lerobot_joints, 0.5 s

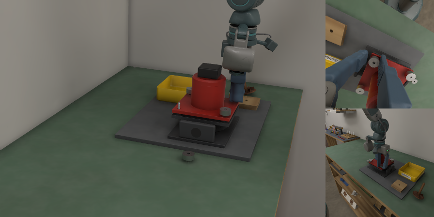R joints -5 35 112 0 33 -20, 535 45 89, -1 0 -100, -42 91 0, 31. Torso joints 256. Camera 40 1086 488, 53 -77 -36, -82 -58 4
{"j1.pos": -5.0, "j2.pos": 35.2, "j3.pos": 111.6, "j4.pos": 0.3, "j5.pos": 33.4, "j6.pos": -20.3, "grip.pos": 35, "t1.pos": 256.0}

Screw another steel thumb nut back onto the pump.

{"j1.pos": -4.3, "j2.pos": 34.7, "j3.pos": 112.8, "j4.pos": 0.2, "j5.pos": 32.4, "j6.pos": -57.2, "grip.pos": 38, "t1.pos": 256.0}
